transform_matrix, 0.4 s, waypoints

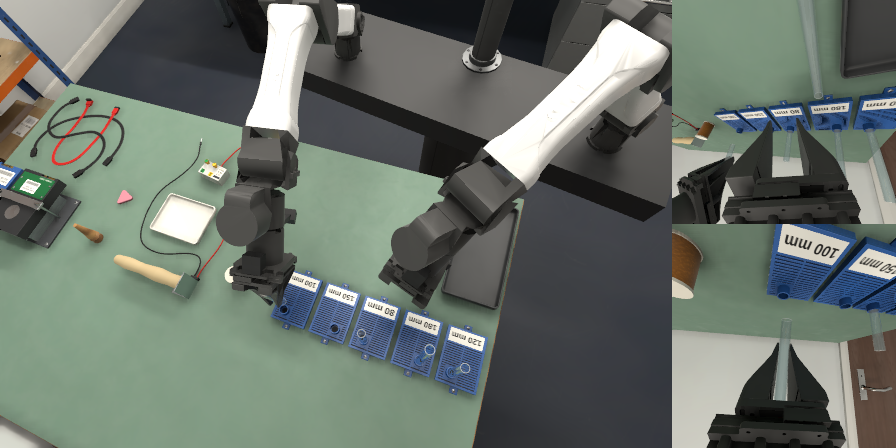R 666 -88 100, 71 28 -65, -34 94 4, 13. L 514 83 73, 47 -22 -86, 9 98 -20, 33. Camera 711 137 731, -31 -30 -90, -51 85 -10
right matrix: -0.619 -0.337 0.709 0.666 -0.186 0.941 0.284 -0.088 -0.763 0.044 -0.645 0.100; gripper: 0.013
left matrix: -0.878 0.094 0.469 0.514 -0.012 0.976 -0.218 0.083 -0.478 -0.197 -0.856 0.073; gripper: 0.033

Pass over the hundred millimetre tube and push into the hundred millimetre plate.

right matrix: -0.624 -0.328 0.709 0.670 -0.214 0.945 0.249 -0.092 -0.752 0.004 -0.659 0.077; gripper: 0.008
left matrix: -0.917 -0.105 0.385 0.523 -0.120 0.993 -0.015 0.113 -0.381 -0.060 -0.923 0.052
